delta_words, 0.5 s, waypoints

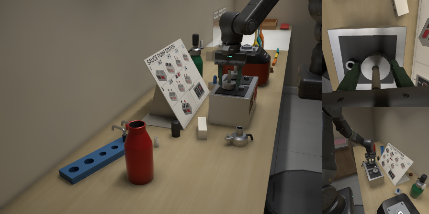R 249 383 1097, 0 100 0, -94 0 34, 57. Base. Camera 540, -2 40 92, 100 4 0

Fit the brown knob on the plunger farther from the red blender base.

R right 1 up 14 near 1 cw 1 open 9 B500499500
